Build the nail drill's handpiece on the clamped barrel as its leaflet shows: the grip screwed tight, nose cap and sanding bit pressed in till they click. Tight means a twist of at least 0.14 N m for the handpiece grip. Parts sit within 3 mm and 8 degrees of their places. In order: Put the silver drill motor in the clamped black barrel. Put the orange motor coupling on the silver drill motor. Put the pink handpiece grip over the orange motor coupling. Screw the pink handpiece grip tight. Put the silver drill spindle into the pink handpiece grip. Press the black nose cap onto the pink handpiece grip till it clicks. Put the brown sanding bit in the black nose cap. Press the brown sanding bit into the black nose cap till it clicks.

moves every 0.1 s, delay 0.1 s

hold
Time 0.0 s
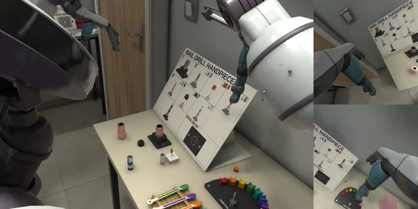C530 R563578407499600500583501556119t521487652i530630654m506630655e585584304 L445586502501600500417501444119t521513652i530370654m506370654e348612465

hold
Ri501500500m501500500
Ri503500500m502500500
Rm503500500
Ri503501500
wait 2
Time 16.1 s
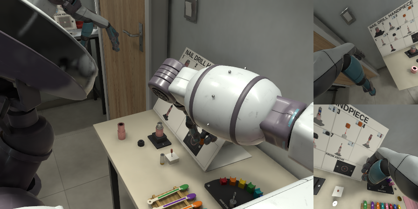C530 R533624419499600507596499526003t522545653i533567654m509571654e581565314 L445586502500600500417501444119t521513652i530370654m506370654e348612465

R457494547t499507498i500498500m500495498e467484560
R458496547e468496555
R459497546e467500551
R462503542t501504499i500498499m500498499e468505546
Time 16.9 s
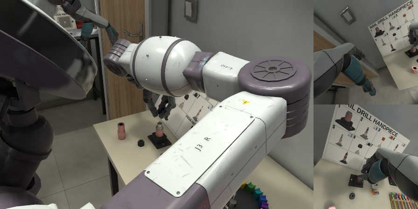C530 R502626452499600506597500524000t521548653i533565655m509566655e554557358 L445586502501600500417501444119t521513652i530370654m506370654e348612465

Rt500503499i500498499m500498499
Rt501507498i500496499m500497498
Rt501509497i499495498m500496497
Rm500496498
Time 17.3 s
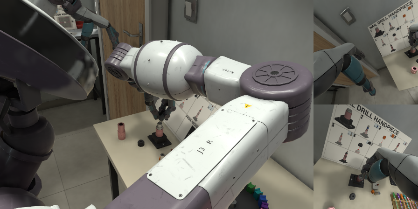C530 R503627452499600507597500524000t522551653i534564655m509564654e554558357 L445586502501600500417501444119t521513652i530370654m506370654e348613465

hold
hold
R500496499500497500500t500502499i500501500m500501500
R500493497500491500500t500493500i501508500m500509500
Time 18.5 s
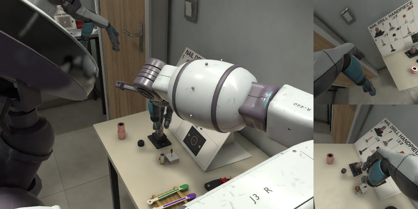C530 R505628434499600501529500596019t522538653i534578654m509578655e576560326 L445586502501600500417501444119t521513652i530370654m506370654e348613465

R503508476499461500500e515506459
R503510477499463500500e512513467
R503513480500466501500e510519474
R502516487500469501500
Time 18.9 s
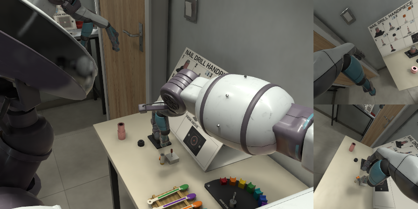C530 R506632423501600500472500596019t522538653i534578654m509578655e582563308 L445586502501600500417501444119t521513652i530370654m506370654e348613465

R501518494499474500500
R500515499499485501500
R500511501499494501500
hold
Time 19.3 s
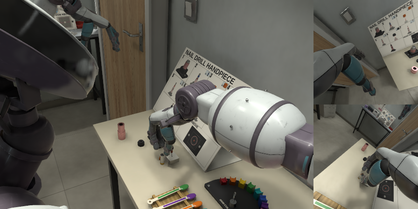C530 R506638421500600500444500583019t522538653i534578654m509578655e584572305 L445586502501600500417501444119t521513652i530370654m506370654e348613465

hold
hold
hold
R500508500
R500516500e500506502
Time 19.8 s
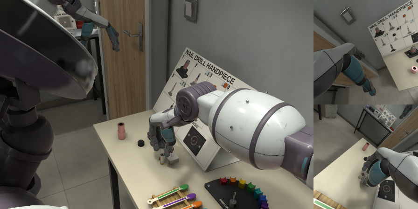C530 R507639421500600500444500583019t522538653i534578654m509578655e584573305 L445586502501600500417501444119t521513652i530370654m506370654e348613465

R500516500
R501510500
R500505500
R500502500
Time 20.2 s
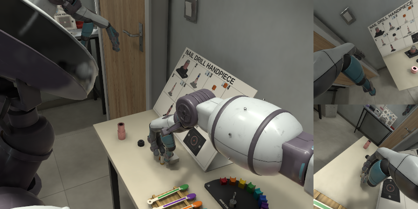C530 R507645421500600500444500583019t522538653i534578654m509578655e585576306 L445586502501600500417501444119t521513652i530370654m506370654e348613465

hold
Rt500502500i500499500m500498500
Rt500506500i500496500m500495500
Rm500495500
Rt500505500i500496500m500495500
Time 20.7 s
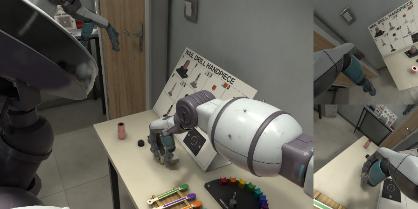C530 R507645421500600500444500583016t522540653i534576654m509576655e585576306 L445586502501600500417501444119t521513652i530370654m506370654e348613465

Rt500505500i500496500m500495500
Rt500504500i500496500m500495500
Rt500505500i500495500m500494500
Rt500501499i499500500m500499499
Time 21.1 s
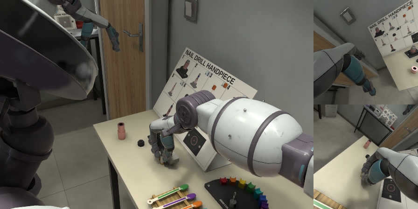C530 R507645421500600500444500583005t522545654i534572655m509570655e585576306 L445586502501600500417501444119t521513652i530370654m506370654e348613465

Rt500505498i499499499m500498498
Rt500507497i499499499
Ri500497499
Rm499497499
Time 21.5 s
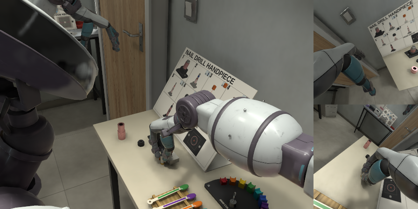C530 R507645421500600500444500583003t522546653i534571654m509569654e585576306 L445586502501600500417501444119t521513652i530370654m506370654e348613465

Rt500505499
Ri499497499
hold
R500499499
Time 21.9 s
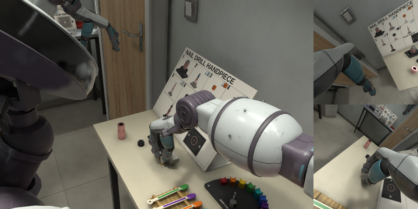C530 R507645421500600500444500583002t522547653i534571655m509569654e585576306 L445586502501600500417501444119t521513652i530370654m506370654e348613465

R502493494
R504488489
R509491483
R514497479e505498473
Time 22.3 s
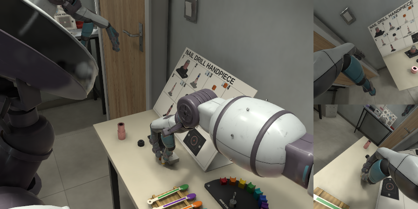C530 R507642418500600500444500583002t522547653i534571654m509569654e585575303 L445586502501600500417501444119t521513652i530370654m506370654e348613465

R515502477e504501473
R513505480e504503474
R508508488
R503509496
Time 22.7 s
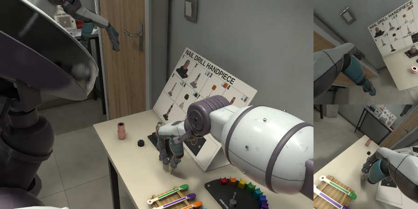C530 R513643409500600500444500583002t522547653i534571654m509569654e587575291 L445586502501600500417501444119t521513652i530370654m506370654e348613465

hold
R500502501
hold
hold
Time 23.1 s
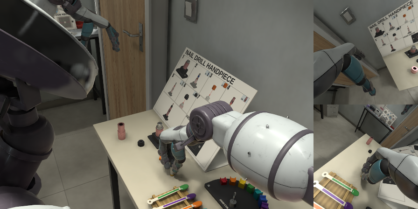C530 R514645408500600500444500583002t522547653i534571654m509569654e587577290 L445586502501600500417501444119t521513652i530370654m506370654e348613465

Rt500504499m500498499
Rt500501500i500499500m500499500
Rt500499500i500501500m500501500
hold
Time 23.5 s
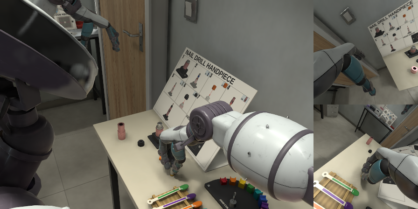C530 R514645408500600500444500583003t521547653i534571655m509569654e587577290 L445586502501600500417501444119t521513652i530370654m506370654e348613465

Rt500499500i500501500m500501500
Rt500499500i500501500m500502500
Rt500497500i500504500m500504500
Rt500494500i500507500m500508500
Ri500505500m500506500
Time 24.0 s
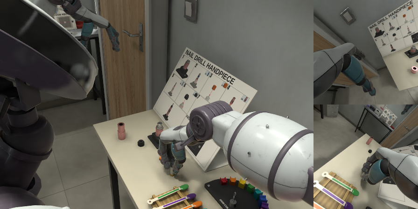C530 R514645408500600500444500583007t521545653i534573655m509571654e587577290 L445586502501600500417501444119t521513652i530370654m506370654e348613465

Ri500501500
hold
hold
hold
Li499500500m500508500
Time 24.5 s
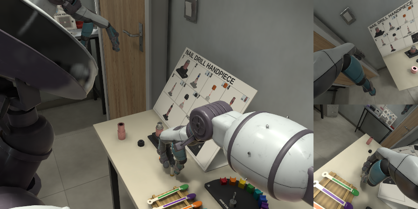C530 R514645408500600500444500583017t521540653i534577655m509577654e587577290 L445586502501600500417501444119t521513652i530370654m506370654e348613465

Li496500500m500532494
Li493500499m501562471
Li493500499m502564445
hold
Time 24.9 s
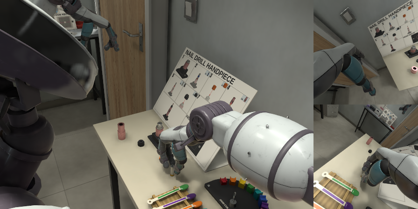C530 R514645408500600500444500583017t521540653i534577655m509577654e587577290 L445586502501600500417501444098t521514652i525371653m506419638e348613465

hold
Lm501503491
Lm501501493
hold
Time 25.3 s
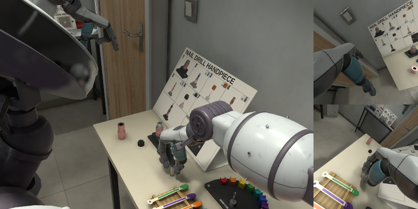C530 R514645408500600500444500583017t521540653i534577655m509577654e587577290 L445586502501600500417501444086t521514652i522371653m508445598e348613465

R500498500 L501501498t500498501i500509502
R500491500 L505504493t500494501i500513502
R500482500 L511509486501503500500t500491501i500515501
R500472500e499484498 L518514477503512502500t500489501i500512500
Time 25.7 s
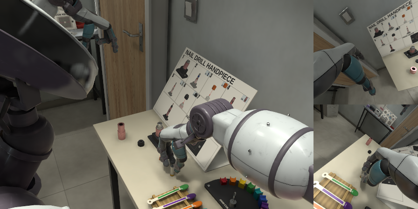C530 R514642408500600500444500583017t521539653i534577655m509577654e587576290 L447587500501600501417501444078t521511652i522381655m509445593e348613465

R502464497e499479493 L524518469505521503500t500489501i500510500
R508458487e499478481 L526520465506527502500i500510500
R515458476 L527521463507532502500t500496498i500511500
R523466465 L527521462508536501500t500494499i500511500
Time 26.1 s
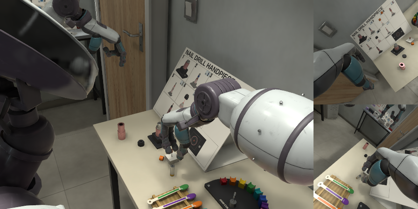C530 R517626405500600500444500583017t521539653i534577655m509577654e587568286 L457595487498600509403501474058t522499654i522395654m509445593e348614465

R528475458e498497448 L527521462509538500500t500491499i500511500
R530479456e496499444 L527522463510540498500t499490500i500511500
R529480456e493501445 L526522463509543496500t500489500i501511500
R528481458e492504449 L525522464509544494500t500489500i501510500
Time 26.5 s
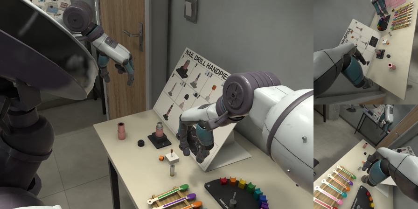C530 R528615387500600501444500583017t521539653i534577655m509577654e586566264 L470604471508597524405500532041t521489653i522409654m509446593e350614466

R526483462e490501456 L524522465508544492500t500488500i500504500
R520487470 L524523465507544491500t500489500i500503500
R513491480 L524522468505542491500t500490500
R507497491 L522519473503537491500t500494500i500500501e511494508
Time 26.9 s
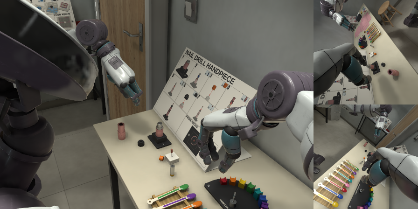C530 R538608372500600501444499583017t521539653i534577655m509577654e582567245 L481614456534591523444500583024t521475653i523415655m509446593e353615467

R502500498 L519517476502532491500t501493499i502510498m500500498e515496508
L519518476501531491500t500500501i500501500m499500500
L523520473500533491500t500498500
L527523470499533491500t500495499i500502499m500501500
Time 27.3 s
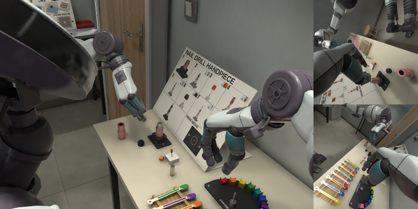C530 R539607371500600500444500583017t521539653i534577655m509577654e581567242 L491621444553585505491500600017t522470653i523420654m508446592e360615471

L528525470499531492500t501483496i502515496m501500496
L524528472499526493500t500499500i500498500m501500500
L518531478499518495500i499493502m500500501
L511531486499511498500
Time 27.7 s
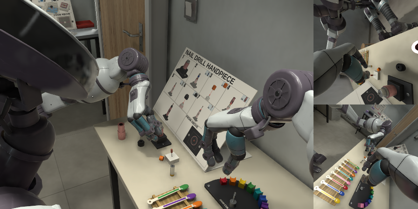C530 R539607371500600500444500583017t521539653i534577655m509577654e581567242 L503633430560577479533500594006t522462652i524424653m509446591e383636471

L504526494
R500500500 L501517499e495503497
L500508500
hold
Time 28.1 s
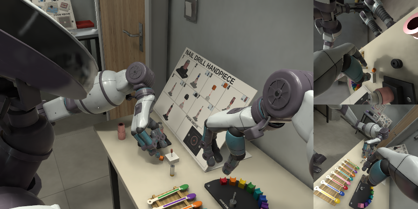C530 R539607371500600500444500583017t521539653i534577655m509577654e581567242 L505643428559577475539500592016t521467653i523417655m509446593e387643468

hold
hold
L501510502
L503519502
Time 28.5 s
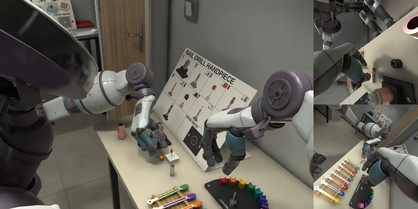C530 R539607371500600500444500583017t521539653i534577655m509577654e581567242 L505643428559577475539500592016t521468653i523417655m509446593e386642468

L502520501
L501515501
L500508500
hold
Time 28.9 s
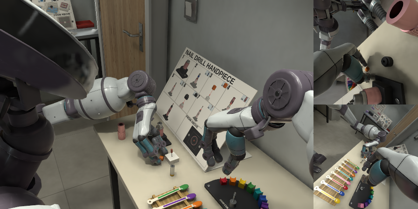C530 R539607371500600500444500583017t521539653i534577655m509577654e581567242 L506651428559577475539500592016t521468653i523417655m509446593e385645466

L500501500500500500500
Lt500499500i500501500
Lt500495500i501505500
hold
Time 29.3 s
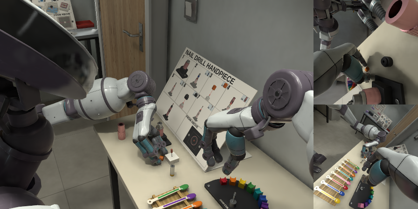C530 R539607371500600500444500583017t521539653i534577655m509577654e581567242 L506651428559577474539501592015t521467653i523417655m509446593e385645466

Li501506500
Lt500497500i501506500
Lt500497500i501506500
L500502501t500497500i501507499
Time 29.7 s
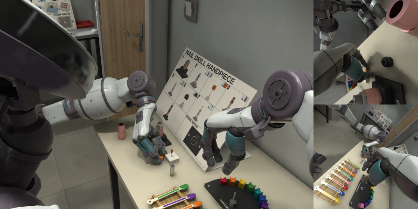C530 R539607371500600500444500583017t521539653i534577655m509577654e581567242 L505650428559577474539501592008t522462653i523421656m509446593e385645466

Lt500497500i501508499
Lt500497500i501508499
L500499501t500497500
L500497501t499499500i501508499
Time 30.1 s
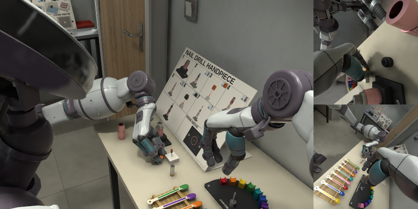C530 R539607371500600500444500583017t521539653i534577655m509577654e581567242 L505650428559577474539501592003t522459653i524427656m509446593e385645466

L500495500t500497499i501503499
L500494500t500493498i501506498m500500497
L500493500t501491498m500501496
L500494500t501492498i501506498
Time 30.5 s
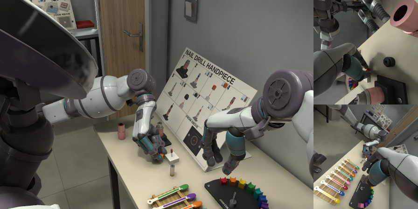C530 R539607371500600500444500583017t521539653i534577655m509577654e581567242 L505648428559577475539500592000t521458653i524430655m509446591e385645467

Li501506498m500500496
L500499500i501507498m500500496
Lm500500496
Lm500500496
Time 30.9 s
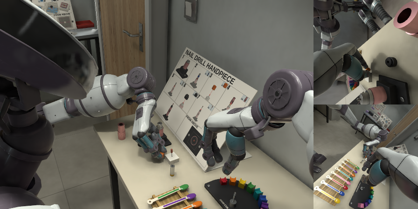C530 R539607371500600500444500583017t521539653i534577655m509577654e581567242 L505647428559577475539500592000t522457653i524430655m509446586e386644467

hold
Lm500500496
L499500501
L495501503499500500500m500499497
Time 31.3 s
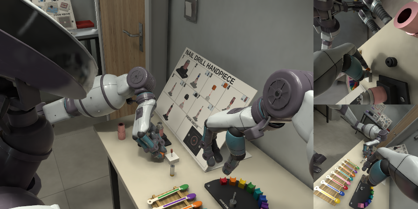C530 R539607371500600500444500583017t521539653i534577655m509577654e581567242 L505647428559577475539500592000t522457653i524430655m509446582e386644467

L491502505497500501500
L490504506496500502500
L492507505496500502500m500499499
L496507503
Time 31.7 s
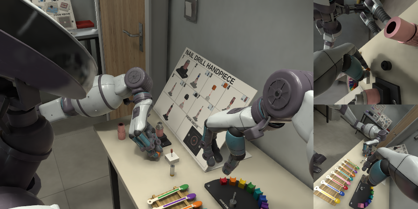C530 R539607371500600500444500583017t521539653i534577655m509577654e581567242 L502648430557577471539505592000t522457653i524430655m509445580e382644466

L499505501t501495499i501504499
Lt500499500i500501500
Lt500501500i500499500m500501501
hold
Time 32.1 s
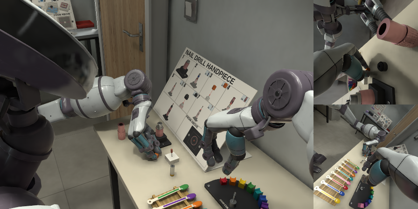C530 R539607371500600500444500583017t521539653i534577655m509577654e581567242 L501650431557577470539506592001t521458653i524429655m509444579e381644466

Lt500501500
Li500499500
Lt500504500i499496500
Lt501507500i499491500m500500503
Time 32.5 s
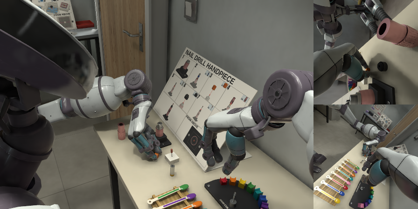C530 R539607371500600500444500583017t521539653i534577655m509577654e581567242 L501650431557577470539506592002t521459653i524428655m509445580e381644466

Lt500506500i499493500m500500505
Lt500502500
Lt500499500m500500509
Lt500498500
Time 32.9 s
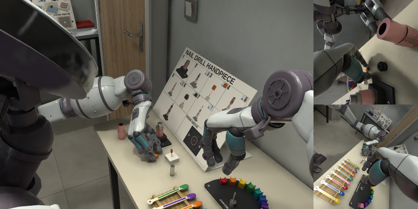C530 R539607371500600500444500583017t521539653i534577655m509577654e581567242 L501650431557577470539506592012t521465653i523420655m509446585e381644466

Lm500500506
Lm500500503
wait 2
L500501500
Lt500498500i500504500
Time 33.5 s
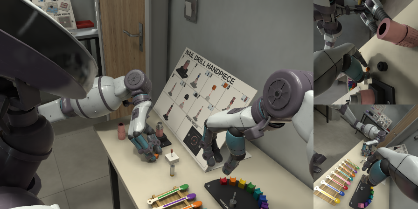C530 R539607371500600500444500583017t521539653i534577655m509577654e581567242 L501650431557577470539506592010t521463653i523420655m509446593e381644466

L500501500t500495500i501506500
Li501507500
Lt500496500i501507500
Lt500496500i501506500
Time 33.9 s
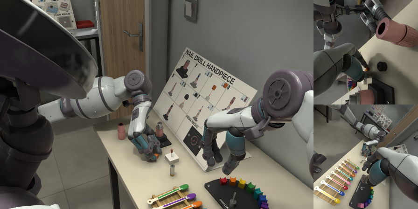C530 R539607371500600500444500583017t521539653i534577655m509577654e581567242 L501650431557577470539506592004t521460653i524425655m509446593e381644466

Lt500499500i500503499
Lt501496499i501505498m500500499
Lt501493498i501508497m500501496
Li501507498
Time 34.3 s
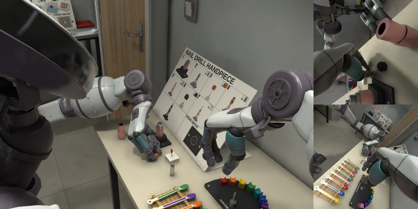C530 R539607371500600500444500583017t521539653i534577655m509577654e581567242 L501650431557577470539506592002t521459654i524428655m509446593e381644466

Lt501492498i501508498m500500496
Lm500500496
Lm500500496
Lm500500496
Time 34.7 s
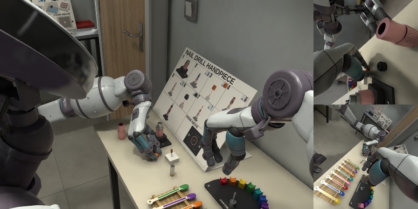C530 R539607371500600500444500583017t521539653i534577655m509577654e581567242 L501650431557577470539506592000t521459653i524429655m509446588e381644466

L500500500
L500498500500499501500i501507498m500500496
L500495499501496503500
L500493498504488508500m500500496
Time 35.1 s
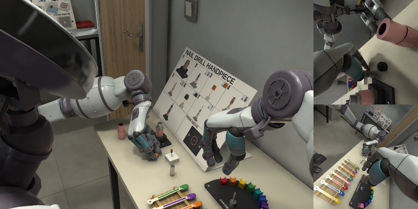C530 R539607371500600500444500583017t521539653i534577655m509577654e581567242 L501650431557577471538507592000t521458653i524430655m509446583e381644466

L501491497505480513500
L502486496505474517500t501492498i501507498m500499498
L503482497504470521500
L504478500501466524500m500498499
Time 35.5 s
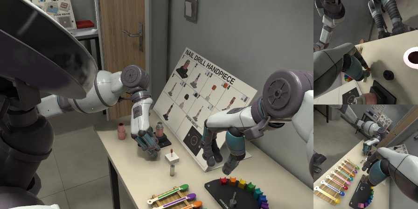C530 R539607371500600500444500583017t521539653i534577655m509577654e581567242 L501646431547588490511505599000t521457653i524430655m509446580e380637469

L506475504498463526500
L507475511494461526500
L507476518490460526500
L507480524485459525500
